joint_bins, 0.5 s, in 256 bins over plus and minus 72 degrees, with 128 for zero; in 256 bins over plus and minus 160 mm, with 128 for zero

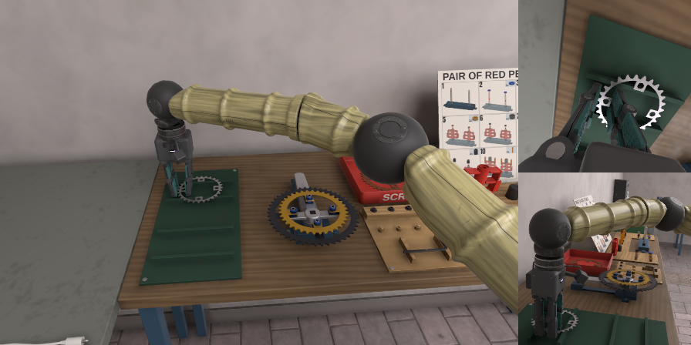R joints 108 -10 68 43 121 87 -121, 897 242 35, 0 0 -100, -19 -98 0, 23. Torso joints 430. Camera 119 229 558, 81 -20 -55, -25 -97 -2

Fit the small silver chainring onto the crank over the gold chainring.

130 128 129 126 129 131 127 0 128
